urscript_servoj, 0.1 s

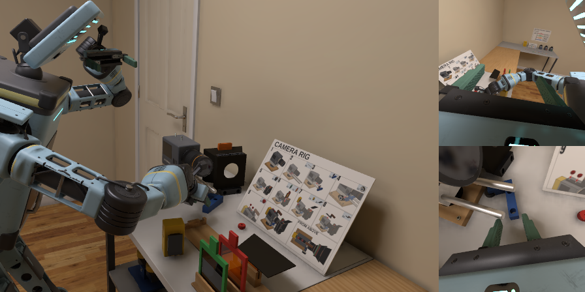R joints 85 29 -84 92 -126 41 22, 589 -18 915, 48 54 -69, 74 -67 0, 42. L joints 104 41 -33 143 -102 64 41, 311 38 1366, 44 -89 -15, -90 -43 -9, 110. Torso joints 469. Base. Camera 332 -1152 1474, 25 92 -29, 97 -25 6
servoj([1.4886, 0.5094, -1.4636, 1.6024, -2.1970, 0.7131, 0.3885]) # right
rq_move(157) # right
servoj([1.8138, 0.7070, -0.5700, 2.4895, -1.7840, 1.1145, 0.7221]) # left
rq_move(0) # left
set_torso([0.469])
set_base([0.000, 0.000, 0.0000])

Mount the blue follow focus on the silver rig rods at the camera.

servoj([1.4674, 0.4715, -1.4657, 1.5315, -2.2073, 0.6770, 0.3706]) # right
set_base([0.000, 0.000, 0.0003])
